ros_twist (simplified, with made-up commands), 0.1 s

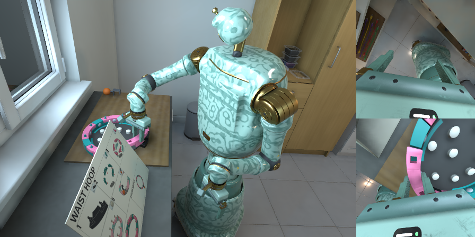R 444 -133 873, 1 1 -100, 49 -87 0, 30. L 254 237 745, 0 0 -100, 0 -100 0, 110. Base. Camera 697 665 1533, -42 -73 -54, -89 45 8

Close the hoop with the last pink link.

right_twist: {linear: {x: -0.002, y: 0.004, z: -0.018}, angular: {x: 0.00, y: 0.00, z: 0.00}}
right_gripper: {position: 0.020}
left_twist: {linear: {x: 0.000, y: 0.000, z: 0.000}, angular: {x: 0.00, y: 0.00, z: 0.00}}
left_gripper: {position: 0.110}
cmd_vel: {linear: {x: 0.000, y: 0.000}, angular: {z: 0.00}}
